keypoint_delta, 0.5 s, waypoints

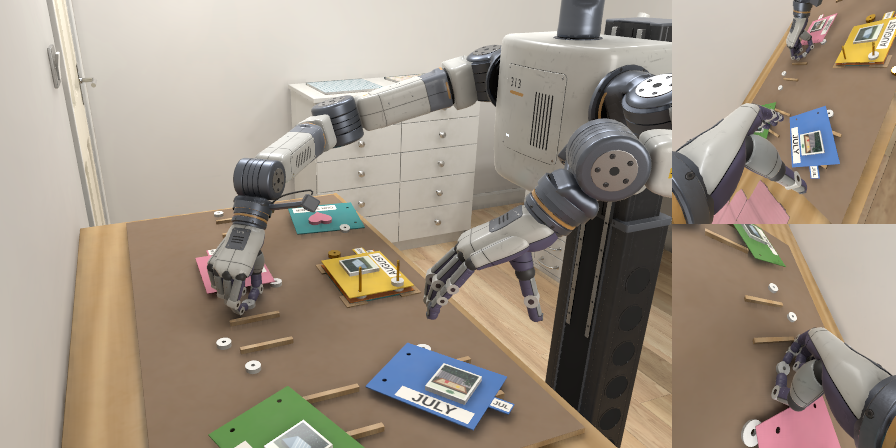R -158 514 866, 0 100 0, -34 -1 -94, 8, tips 18 29 106, 18 60 108, 6 43 69, -10 40 61, -21 40 56. L 174 371 623, -1 100 0, 97 0 -24, 96, tips 15 12 123, 21 -106 124, 4 -106 125, -13 -107 122, -28 -104 102. Base. Camera 518, -1 39 92, 100 2 0

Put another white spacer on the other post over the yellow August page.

R503486501498499494503499508t500502499i501495498m500501495r500501496l500501497 L499500500 B500500500
